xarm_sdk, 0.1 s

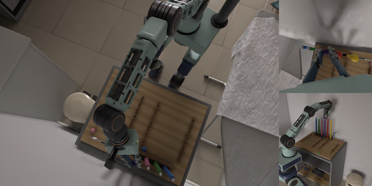R 740 196 347, 28 48 -83, 61 -76 -23, 22. Base. Camera 647 159 1100, -17 -14 -97, -60 80 -1
arm.set_servo_cartesian([739.9, 195.6, 347.3, -164.4, -30.6, 30.9])
arm.set_gripper_position(133)
base.move(0.0, 0.0, 0.0)

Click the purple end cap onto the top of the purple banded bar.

arm.set_servo_cartesian([738.6, 200.8, 344.9, -173.3, -27.8, 35.1])
arm.set_gripper_position(0)
base.move(0.0, -0.2, 0.0)
